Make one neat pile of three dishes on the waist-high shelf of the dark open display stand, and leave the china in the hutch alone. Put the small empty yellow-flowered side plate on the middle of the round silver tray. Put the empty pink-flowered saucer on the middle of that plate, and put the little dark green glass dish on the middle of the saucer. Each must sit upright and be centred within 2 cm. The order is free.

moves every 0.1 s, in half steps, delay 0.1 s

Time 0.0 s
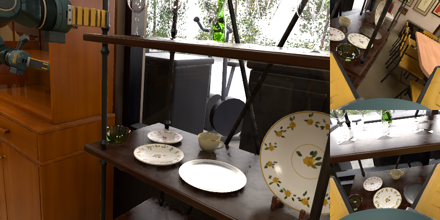C516 R460498419568507573573494432087e370436360 L384538513589507456459471413087e306459519

hold
R505510505496500499500
R511524513488500497494
R519542525477498492500
R525556535469496491489
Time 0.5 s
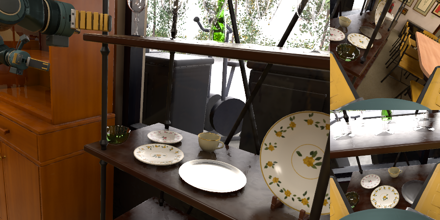C516 R461502421568510572573489433085e373436361 L384538513589507456459471413087e306459519

R530566538465494490500
R529570540464494489495
R530568538464494489500
R528566538463492491495
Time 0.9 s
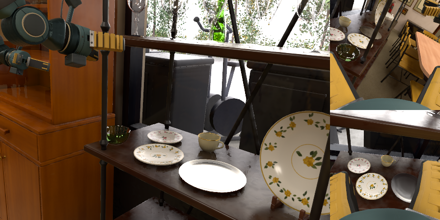C516 R468516429567523571574466442073e387440364 L384538513589507456459471413087e306459519

R529566540463490491500
R530566538465490490495
R530568538465488490500
R530568538465486492495
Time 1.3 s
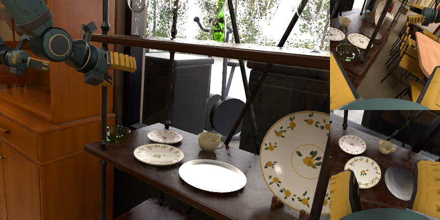C516 R474531438564537567574447459065e402446370 L384538513589507456459471413087e306459519

R529568540465486492500
R528566538467486492494
R528566538467484492500
R530566538467484492494
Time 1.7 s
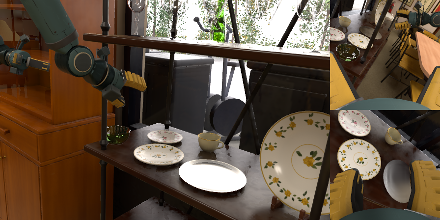C516 R481546446559551563574435483057e413453379 L384538513589507456459471413087e306459519

R530566538466482494500
R529568540466482494495
R530568538468482494500
R529568540468478494494
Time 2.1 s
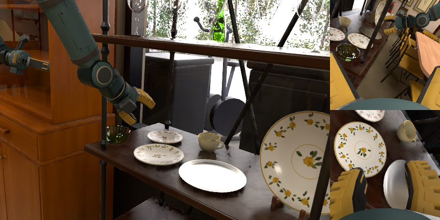C516 R488561455553563556571430511049e422461393 L384538513589507456459471413087e306459519

R530566538470478495500e524550561
R528566536470478495494e526554556
R529568540470476497500
R531570540470476497497
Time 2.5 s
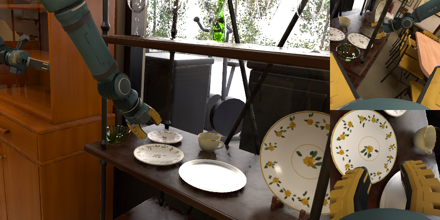C516 R494576464547573549564433538040e428473405 L384538513589507456459471413087e306459519

R527560533476478498500
R519542525482484498500
R511524513490490500500
R502508507496496499500
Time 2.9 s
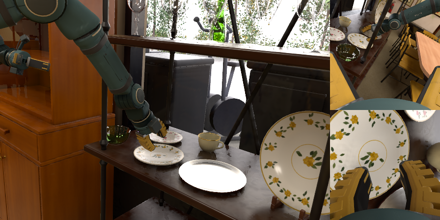C516 R499588470541581543556441558038e436488408 L384538513589507456459471413087e306459519

L500500500
hold
hold
R502508500
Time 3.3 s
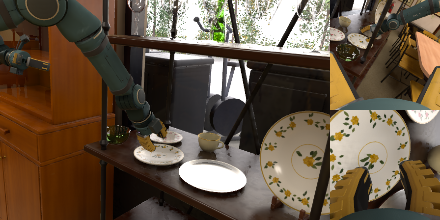C516 R499588471541581542556441559038e436489408 L384538513589507456459471413087e306459519

R501518502
R501526502
R500528500
R497524495
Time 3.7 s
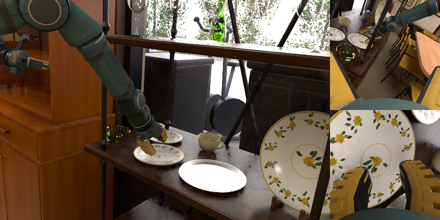C516 R500592471541581542556441559038e437492410 L384538513589507456459471413087e306459519

R492516492
R483508484
R475502475
R462502460
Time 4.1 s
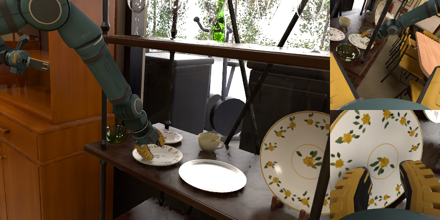C516 R497595468541581542556441559038e436492412 L384538513589507456459471413087e306459519

R450502445e477458511
R448502444e480462506
R456502450e482470506
R471502468e488482507
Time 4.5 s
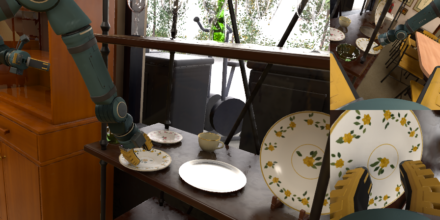C516 R487595458541581543556441558038e431483414 L384538513589507456459471413087e306459519

R483502484e493492502
R492496492e496492499
R496486493e493484494
R491478486502498499500e490478491
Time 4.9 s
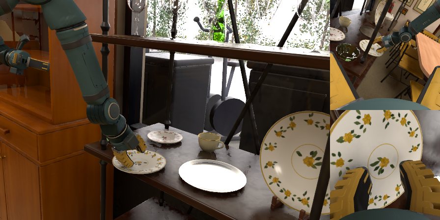C516 R483594454541581542556441559038e430480415 L384538513589507456459471413087e306459519

R480478473508498494500e488476491
R469486460513496489500
R461494449518494484500
R464508454521494482500
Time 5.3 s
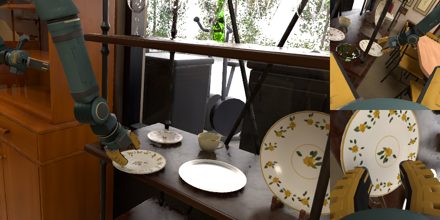C516 R478590447544575549551434556038e427475413 L384538513589507456459471413087e306459519

R468522461523494481500
R479532474521496482500
R487536485518498484500
R495528495511498488500
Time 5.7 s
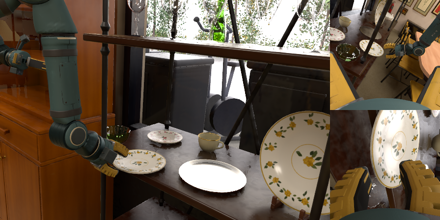C516 R472595440552560561539420546038e431481411 L384538513589507456459471413087e306459519

R498512500
hold
hold
R502502500
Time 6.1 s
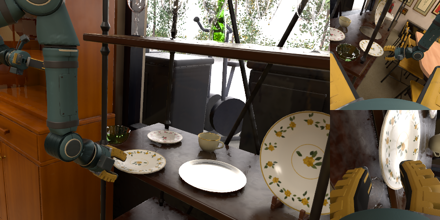C516 R472598439553556563535417543038e434487412 L384538513589507456459471413087e306459519

R505506505
R509512513
R516516520
R517516523
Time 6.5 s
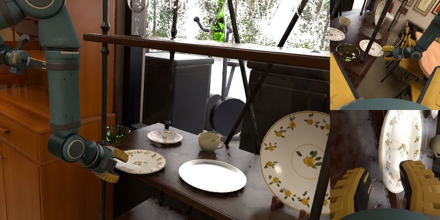C516 R473600441553556563536417543038e434488413 L384538513589507456459471413087e306459519

R519512523
R518508521
R513504515
R510500511
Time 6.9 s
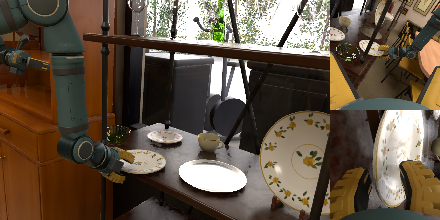C516 R477602446553556563535417543038e435492415 L384538513589507456459471413087e306459519

hold
R501500502
R500500500502500500462
hold
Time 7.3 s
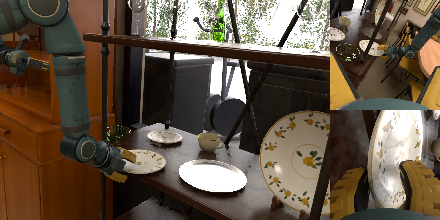C516 R478602447553556563536417543038e435492416 L384538513589507456459471413087e306459519

R500500500500500500500
hold
hold
hold
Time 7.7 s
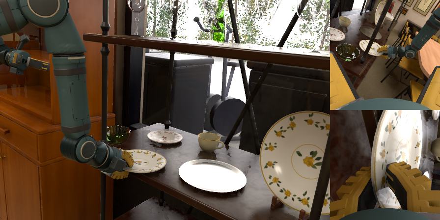C516 R478602447553556564536417543003e435492416 L384538513589507456459471413087e306459519

R500498500
R501486502503500497500
R503470505508500494500
R507450512515500489500
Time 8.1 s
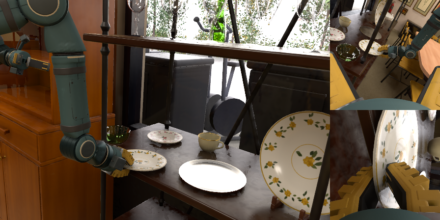C516 R478600447554554565534416541002e435491415 L384538513589507456459471413087e306459519

R515432516520500484500
R528428513518500484500
R546438507513502489500
R570446490510506492500
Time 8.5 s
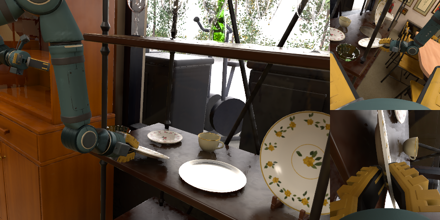C516 R483586450559540570526408531002e433486412 L384538513589507456459471413087e306459519

R587462472506508493500
R602472463505510495500
R602486463502510499500
R605494464500512500500
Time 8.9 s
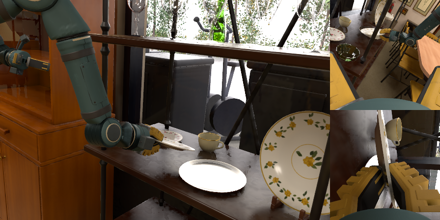C516 R503579444565535568524406525002e434485407 L384538513589507456459471413087e306459519

R603500467500512500500
R600506469500510500500
R591510471498510501500
R567510477498508501500
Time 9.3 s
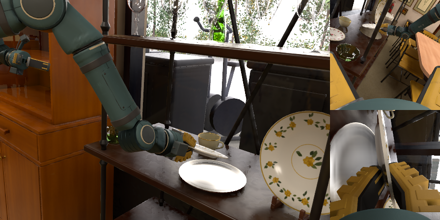C516 R525579437569536563527407524002e439493403 L384538513589507456459471413087e306459519

R544506486498506501500
R520504494
hold
hold
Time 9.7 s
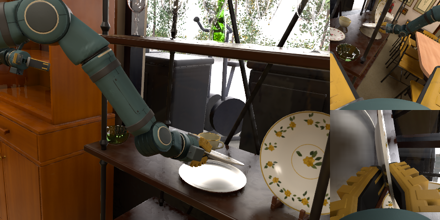C516 R533581434571538559529408525002e441500402 L384538513589507456459471413087e306459519

hold
hold
R500506500
R500516500500500500500
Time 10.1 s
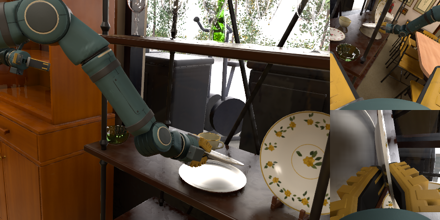C516 R533581435571538559529408525002e441500402 L384538513589507456459471413087e306459519

R498530500497500503500
R498538500494500509500
R499536498488500514500
R499536498483500519500
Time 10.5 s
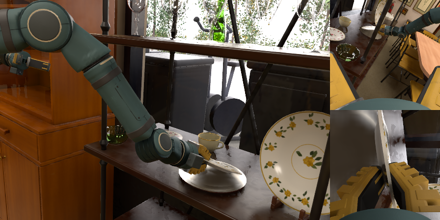C516 R533588435569544558533410528002e442504402 L384538513589507456459471413087e306459519

R496532499482500522500
R496530499482500524500
R497524497483500521500
R499516498484500517500
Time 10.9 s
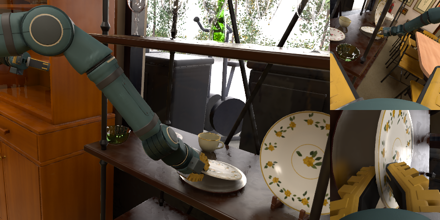C516 R532595434560562551547421540002e442506404 L384538513589507456459471413087e306459519

R500502500486500515500
R501490502488500516510
R502486500488500516500
R503486503486500515526
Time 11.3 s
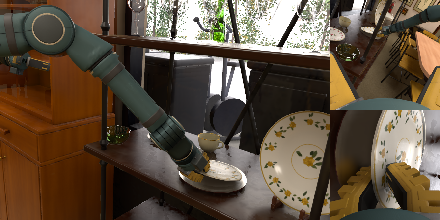C516 R533595434552572545555431547003e441506407 L384538513589507456459471413087e306459519

R502488500486502515500
R496492499488502516540
R491494494491500510527
R486496488497500503508
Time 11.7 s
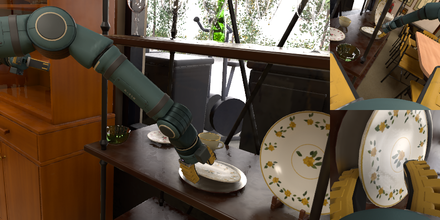C516 R532592434544581537562442553049e440507414 L384538513589507456459471413087e306459519

R485500486
R485502486
R490502491
hold
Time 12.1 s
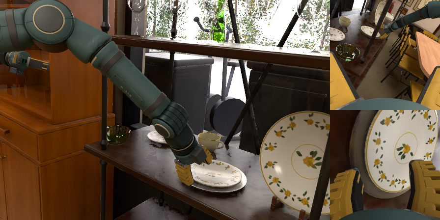C516 R529592431544582537563443553056e439503413 L384538513589507456459471413087e306459519

hold
hold
R491482494
R484466488
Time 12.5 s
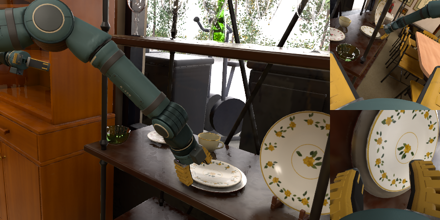C516 R529592431544582537563443553056e439503413 L384538513589507456459471413087e306459519

R487470493
R491486504500498500500
R490496516500496498500
R487498528502494499496
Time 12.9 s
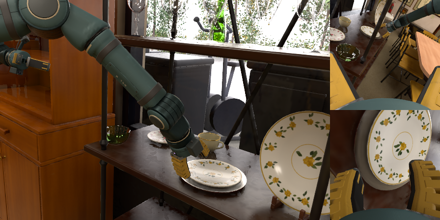C516 R526587430544582537562442553056e437496412 L384538513589507456459471413087e306459519

R482496541503492497500
R480498551505490495500
R476500566505488495497e492492517
R474500576505488495494e491494520
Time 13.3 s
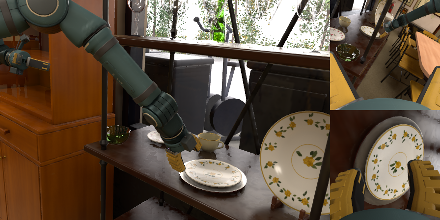C516 R522586440544579543557439555052e436494413 L384538513589507456459471413087e306459519

R470500591508486494500e490498524
R472498598508484494496
R474500607508482494500
R476500609510482492496
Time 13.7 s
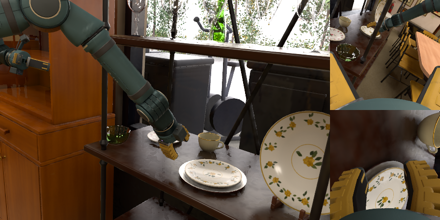C516 R516586460542575551547434558047e434493419 L384538513589507456459471413087e306459519

R477500612510482492500
R483498607510484494496
R482500609509484496500
R486500612510484494496
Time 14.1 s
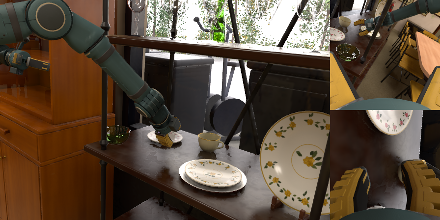C516 R512586484538569561537428559042e433499425 L384538513589507456459471413087e306459519

R487500612510484494500
R489500606510484494497
R493498589507486496500
R495500563507490498500
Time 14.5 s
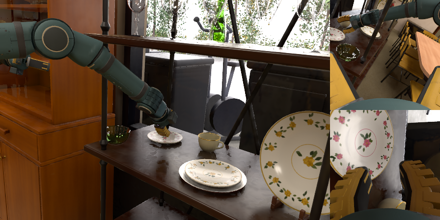C516 R509586507533563570527423557038e430511435 L384538513589507456459471413087e306459519

R498500533
hold
hold
hold
